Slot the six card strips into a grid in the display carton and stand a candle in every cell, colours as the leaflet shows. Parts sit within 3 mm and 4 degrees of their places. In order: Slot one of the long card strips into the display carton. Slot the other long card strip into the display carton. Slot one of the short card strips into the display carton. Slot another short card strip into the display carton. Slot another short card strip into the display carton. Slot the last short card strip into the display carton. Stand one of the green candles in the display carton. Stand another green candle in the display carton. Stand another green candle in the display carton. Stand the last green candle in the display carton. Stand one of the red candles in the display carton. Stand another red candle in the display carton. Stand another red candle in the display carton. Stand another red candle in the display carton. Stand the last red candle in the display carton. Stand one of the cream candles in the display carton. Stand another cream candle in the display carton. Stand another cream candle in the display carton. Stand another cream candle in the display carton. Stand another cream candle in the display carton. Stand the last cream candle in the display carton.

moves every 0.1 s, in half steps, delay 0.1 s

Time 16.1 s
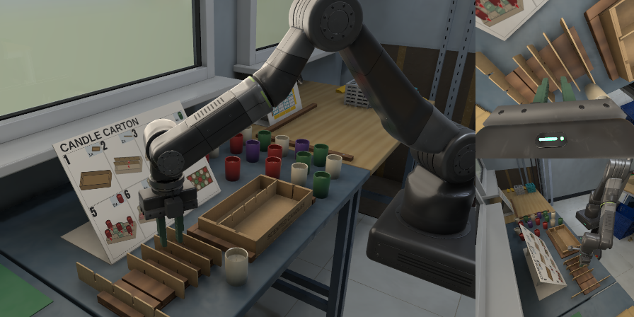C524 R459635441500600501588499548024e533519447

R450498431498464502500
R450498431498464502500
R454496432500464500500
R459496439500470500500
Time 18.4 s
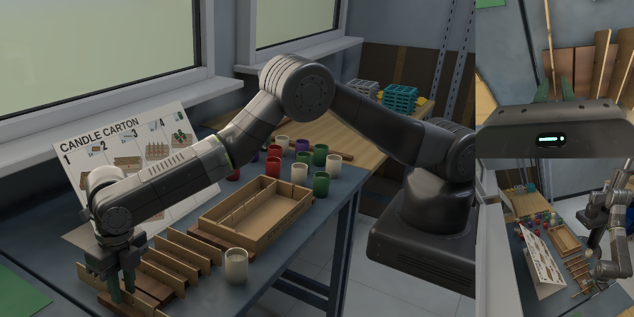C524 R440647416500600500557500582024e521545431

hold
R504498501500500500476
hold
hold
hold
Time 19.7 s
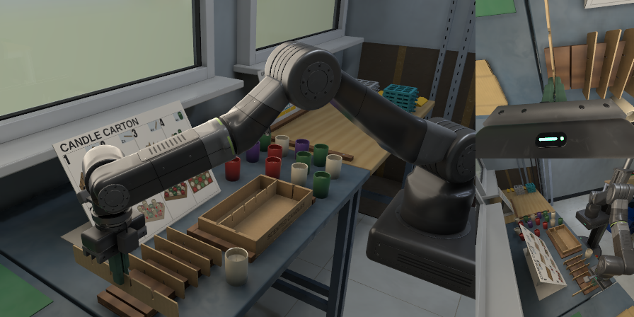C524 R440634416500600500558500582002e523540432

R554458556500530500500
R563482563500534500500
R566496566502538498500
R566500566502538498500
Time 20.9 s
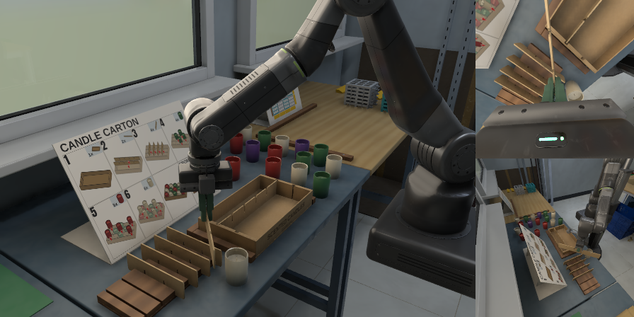C524 R480628457500600500599500514002e546505454

R564498568502538500500
R564498566500538500500
R566500566500538500500
R566500568500538500500
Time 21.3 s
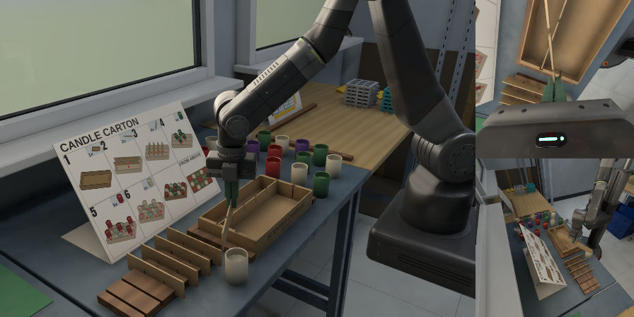C524 R494628472500600500599500484002e553499462

R566500568500536500500
R566500566502536498500
R561500561502536498500
R552500555500532500500
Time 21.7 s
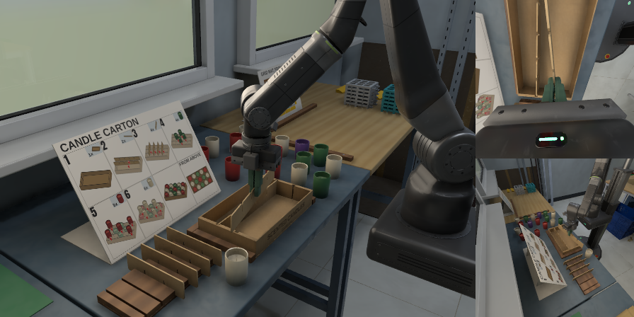C524 R508628487500600500590500457002e559495469

R541500543500522500500
R527500528502514500500
R516498513502508500500
R507498504500504500500
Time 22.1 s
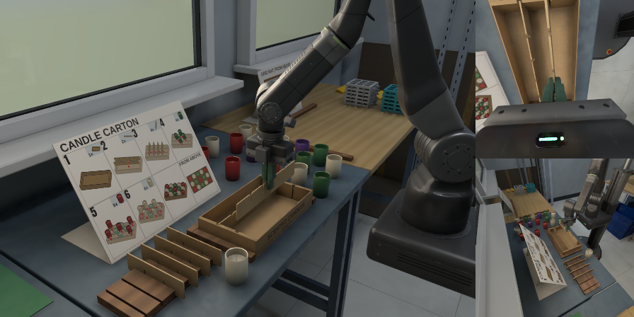C524 R516629495500600500583500443002e563493473

hold
hold
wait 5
R500514500
R500528500
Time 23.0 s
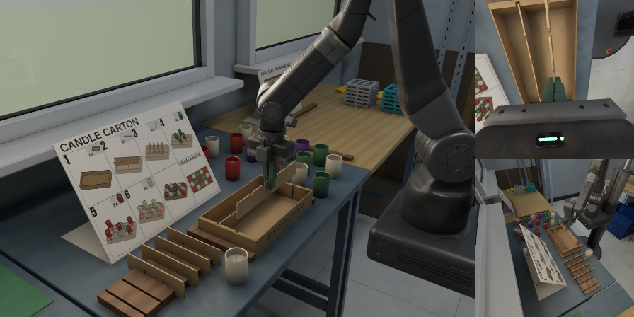C524 R516629495500600500582500443002e564493474

R500532500
R502530500
R502526500
R502524500
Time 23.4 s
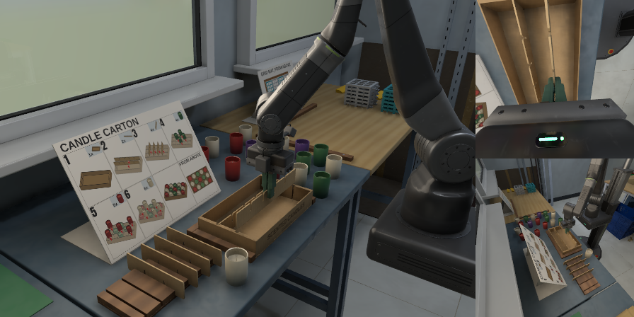C524 R516636495500600500582500443002e558496474

R502526500
R502532500
R502536500
R502536500
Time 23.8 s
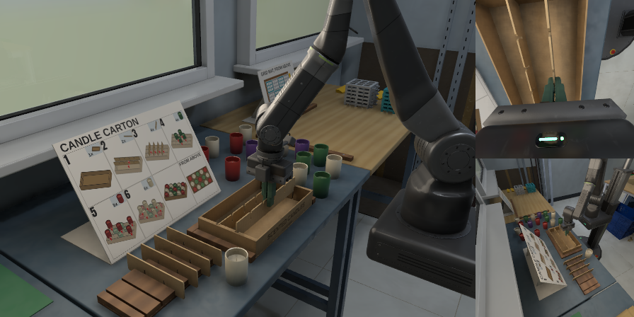C524 R516643495500600500582500443002e552500475

R502528500
R502518500
R502508500
hold
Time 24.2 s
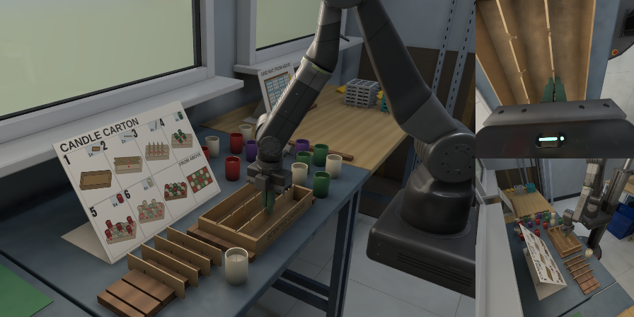C524 R516648495500600500582500443002e546504476

hold
hold
R502498500500498500522
hold
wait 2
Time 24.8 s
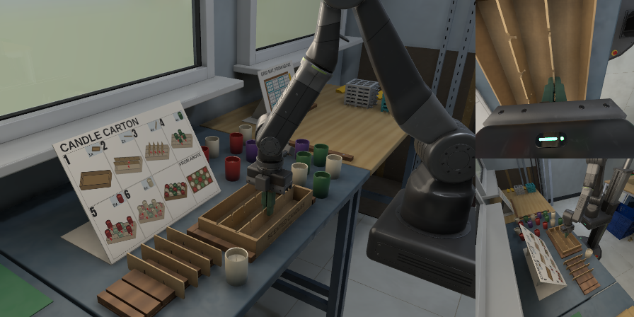C524 R516648495500600500582500443002e546504476

hold
hold
R502492498
R502476498
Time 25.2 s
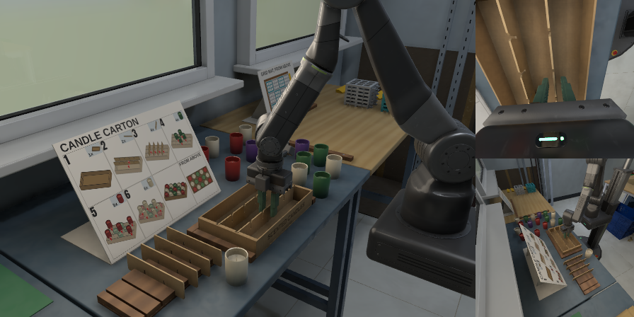C524 R516648495500600500582500443024e546504476

R497454495500498500500
R488434487500492500500
R476440475500482500500
R463468460500472500500
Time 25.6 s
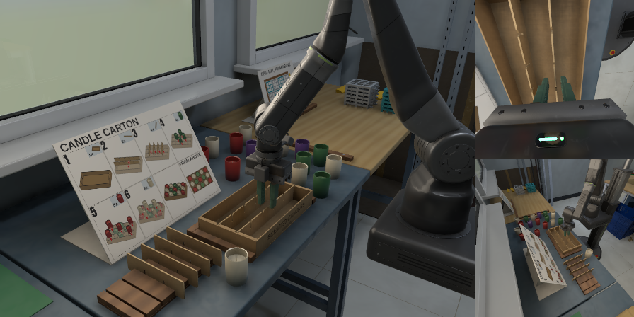C524 R514639494500600500584500446024e554499474

R452492452500466500500
R451500450500464500500
R453500450500464500500
R453498448500464500500
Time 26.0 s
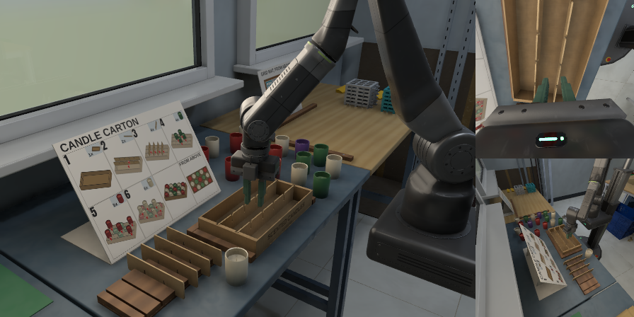C524 R505635484500600501594500467024e553499468

R451498450498464500500
R451498450498464500500
R453498450500464502500
R453498450500464502500
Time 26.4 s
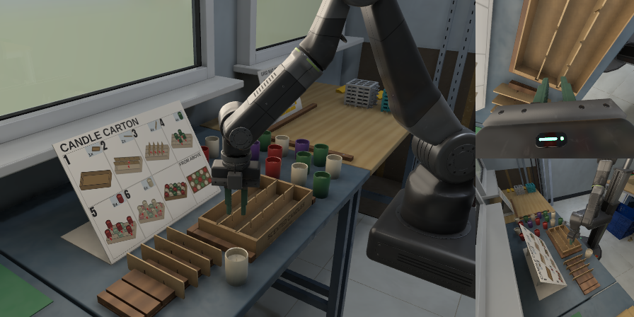C524 R494635473501600500600499494024e548503462

R453496450500464500500
R453498450500464500500
R453498450498464502500
R452498452498464502500
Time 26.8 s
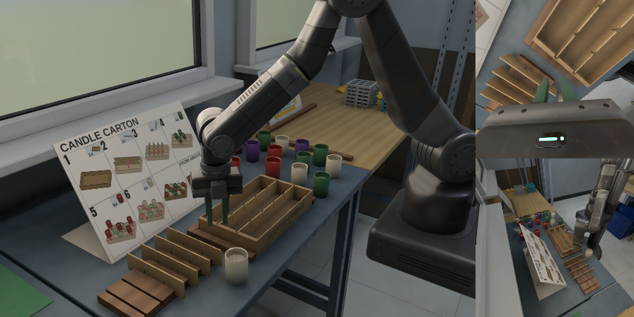C524 R483635461500600501597499522024e544507456

R452496452500464500500
R453498450500464500500
R451498450500464500500
R453496450500464500500
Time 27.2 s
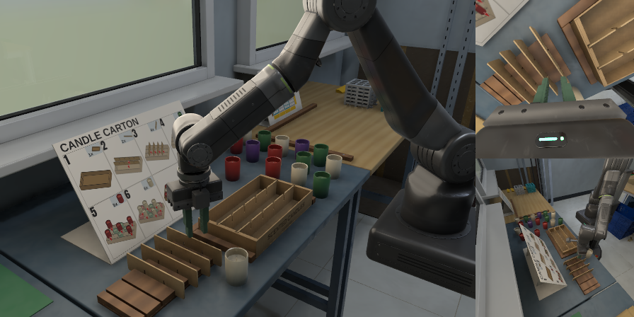C524 R472635450500600500588499548024e539512450

R453498450500464502500
R453498450498464502500
R456498455498468500500
R463498460500472500500
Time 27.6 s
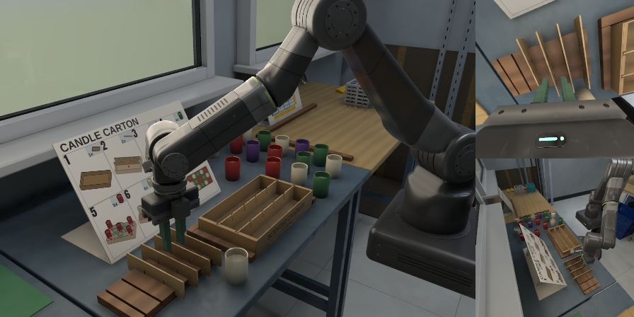C524 R460635439500600500571500571024e534519445

R473498470500478502500
R483496480500486502500
R492496490500492500500
hold
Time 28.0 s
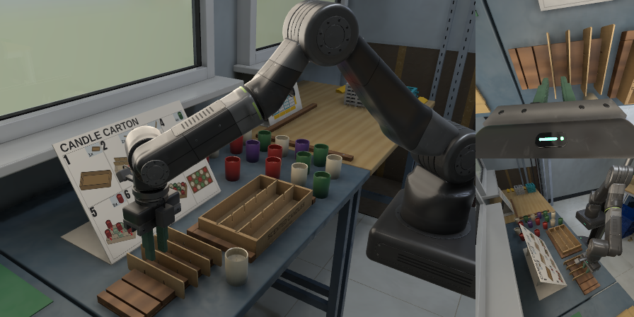C524 R454635432500600500558500581024e531524441

hold
hold
hold
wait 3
R502516500
